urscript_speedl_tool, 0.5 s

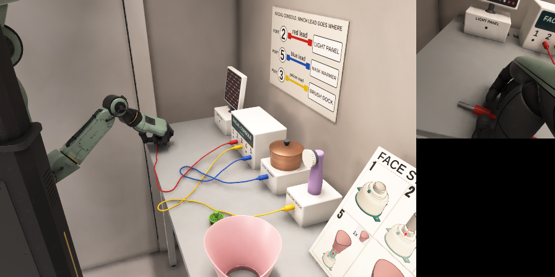R -231 627 1224, -5 93 37, 99 1 12, 13, tips 22 34 129, 23 79 131, 8 53 90, -13 48 80. Base. Camera 639, -2 45 89, 100 5 0

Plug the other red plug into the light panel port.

speedl(in_tool([-0.008, 0.001, 0.027, 0.00, 0.00, 0.00]), a=5)
rq_move(229)
set_thumb([0.002, 0.004, 0.000])
set_index([0.001, -0.003, 0.000])
set_middle([0.000, 0.000, 0.000])
set_ring([0.000, 0.000, 0.000])
set_base([0.000, 0.000, 0.000])
